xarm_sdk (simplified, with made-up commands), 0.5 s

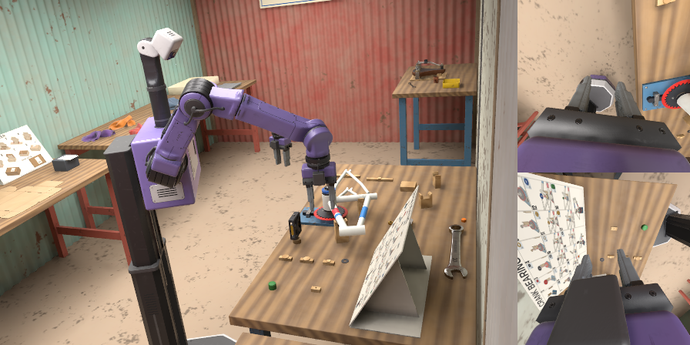R 521 -381 319, 0 -1 -100, -98 19 -1, 48. L 466 423 172, 0 0 -100, 66 -75 0, 44. Base. Camera 349 -1671 933, 0 94 -35, 99 -5 -13
right.set_servo_cartesian([520.6, -381.5, 318.9, -179.6, -0.5, -101.2])
right.set_gripper_position(438)
left.set_servo_cartesian([466.1, 422.5, 171.9, 179.8, 0.1, 41.0])
left.set_gripper_position(401)
base.move(0.0, 0.0, 0.0)

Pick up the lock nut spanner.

right.set_servo_cartesian([521.9, -385.5, 315.9, -180.0, -0.2, -101.2])
left.set_servo_cartesian([470.9, 419.3, 171.7, 180.2, 0.1, 40.5])
base.move(38.4, -0.2, -0.7)
